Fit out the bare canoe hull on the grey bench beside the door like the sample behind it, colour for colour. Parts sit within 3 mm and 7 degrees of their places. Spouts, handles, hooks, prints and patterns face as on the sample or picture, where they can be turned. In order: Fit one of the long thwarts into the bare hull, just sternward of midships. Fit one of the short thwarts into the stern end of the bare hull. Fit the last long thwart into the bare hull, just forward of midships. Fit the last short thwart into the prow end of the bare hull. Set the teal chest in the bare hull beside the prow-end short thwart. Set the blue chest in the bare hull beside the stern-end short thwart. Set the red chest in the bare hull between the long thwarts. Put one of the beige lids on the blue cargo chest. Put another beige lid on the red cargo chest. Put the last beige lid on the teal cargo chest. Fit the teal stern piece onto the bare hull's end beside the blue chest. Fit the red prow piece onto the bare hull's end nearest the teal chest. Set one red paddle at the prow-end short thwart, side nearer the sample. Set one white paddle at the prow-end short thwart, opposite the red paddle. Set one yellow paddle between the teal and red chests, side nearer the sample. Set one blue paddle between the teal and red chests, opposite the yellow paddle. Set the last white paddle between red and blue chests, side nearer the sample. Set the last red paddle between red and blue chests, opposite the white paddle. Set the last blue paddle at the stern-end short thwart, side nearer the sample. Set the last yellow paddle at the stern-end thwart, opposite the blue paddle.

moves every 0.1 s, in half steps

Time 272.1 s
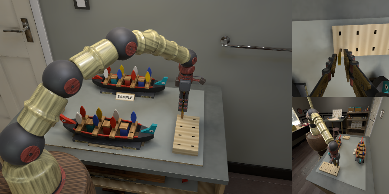C537 R546713515500600500481500402020e478596450

hold
hold
R498496498500500500480
hold
hold
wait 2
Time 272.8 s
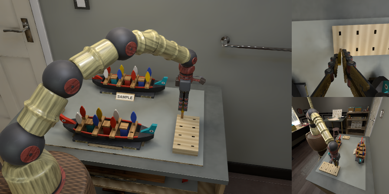C537 R546713515500600500481500402007e478596450

hold
hold
hold
R498490498
R498480498
